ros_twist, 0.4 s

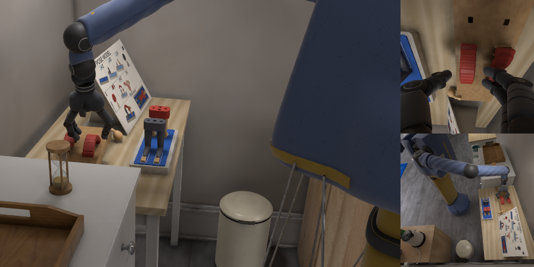R 881 15 101, 14 -22 -96, 83 55 -1, 68, tips 0 -46 177, 15 44 178, -15 45 179. Base. Camera -240 1052 801, 50 -76 -41, -82 -57 6

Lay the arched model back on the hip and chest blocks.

twist: {linear: {x: 0.002, y: -0.001, z: -0.030}, angular: {x: 0.00, y: 0.00, z: 0.00}}
gripper: {position: 0.053}
thumb: {thumb_x: 0.000, thumb_y: 0.015, thumb_z: 0.000}
index: {index_x: 0.000, index_y: -0.015, index_z: 0.000}
middle: {middle_x: 0.000, middle_y: -0.017, middle_z: 0.000}
cmd_vel: {linear: {x: 0.000, y: 0.000}, angular: {z: 0.000}}
